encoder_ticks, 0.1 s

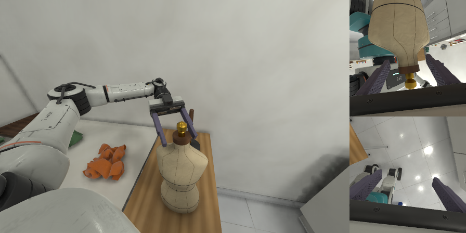R joints -15 130 44 111 134 -95 44, 344 -275 375, 0 0 -100, 0 -100 0, 128. L joints 104 66 -104 86 -17 99 -95, 366 228 323, -45 -81 -38, 88 -48 -1, 90. Torso joints 372. Base. Head 40 30. Camera 139 58 566, 66 56 -50, 64 -77 0
1873,3524,2550,3308,3572,968,2546,128,3229,2797,859,3023,1857,3170,971,90,372,0,0,2048,2502,2391

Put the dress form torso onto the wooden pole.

1873,3524,2550,3308,3572,968,2546,128,3224,2808,861,3060,1853,3139,977,90,372,0,0,2048,2504,2391
